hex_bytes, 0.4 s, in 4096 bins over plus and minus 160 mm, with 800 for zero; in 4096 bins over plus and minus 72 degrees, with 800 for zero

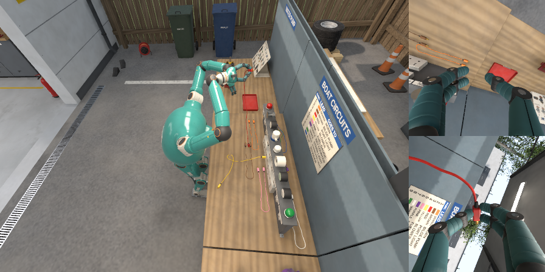R 215 650 990, 92 5 40, -16 -87 46, 9, tips 0 -14 145, 12 13 146, -12 12 146. L 167 1042 1289, 22 97 5, -27 1 96, 28, tips 0 23 145, 12 -22 146, -12 -22 146. Base. Camera 2197, -5 78 62, 100 7 0

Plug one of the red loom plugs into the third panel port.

A7934A8E89B09CE6DCFFF8008397CD8007D07E38007D17DE800800800800800800C61800800800800800800800800800800800800
